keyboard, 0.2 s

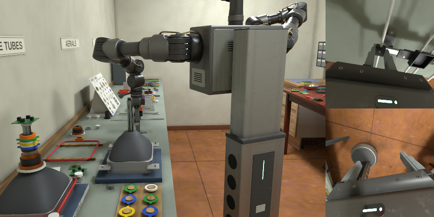R 516 203 1732, 0 100 0, 88 -1 47, 110. L -148 420 1559, 0 100 0, -3 0 100, 25. Base. Camera 516, 0 23 97, 100 2 0

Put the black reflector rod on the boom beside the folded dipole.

L> f5 s1 x25
